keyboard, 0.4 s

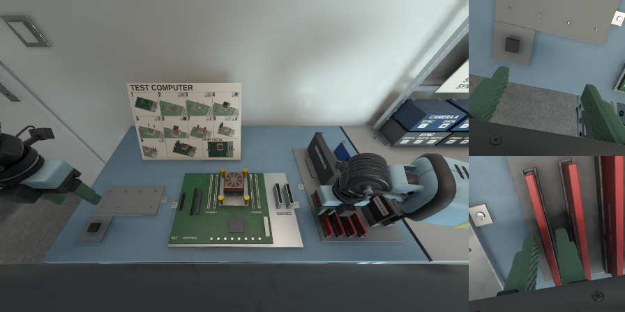R 284 491 185, 0 100 0, 100 0 0, 20. L -374 349 159, 1 100 0, 100 -1 -1, 78. Base. Head 0 50. Camera 526, 0 77 64, 100 0 0

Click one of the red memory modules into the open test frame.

R> x18
